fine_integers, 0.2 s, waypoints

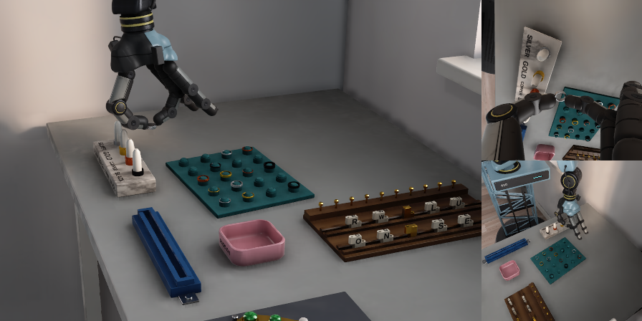R 510 187 860, 9 -10 -99, 90 43 4, 13, tips 0 -22 158, 30 115 165, 0 15 161, -30 115 165. Base. Camera 376 -1213 1390, 19 90 -40, 98 -21 0
50976,18674,86015,16106,25427,-534,1335,0,-2178,15793,3034,11525,16495,0,1487,16072,-3034,11501,16513,0,0,0

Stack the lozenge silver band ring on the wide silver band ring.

47383,21604,87600,15596,25728,-485,0,0,-2068,15723,3034,12055,15988,0,1200,15952,-3034,12060,15984,1,0,0
